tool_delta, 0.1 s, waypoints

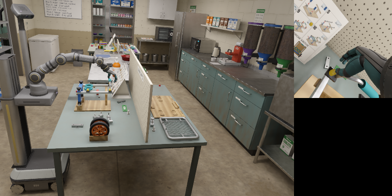R -270 621 1831, 1 100 0, 98 -1 18, 24, tips 13 22 104, 18 59 105, 4 59 105. Base. Camera 831, 3 38 92, 100 -8 0

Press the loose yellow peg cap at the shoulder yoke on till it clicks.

R500502502501500499508t500492502i500500500m500500500 B500500499
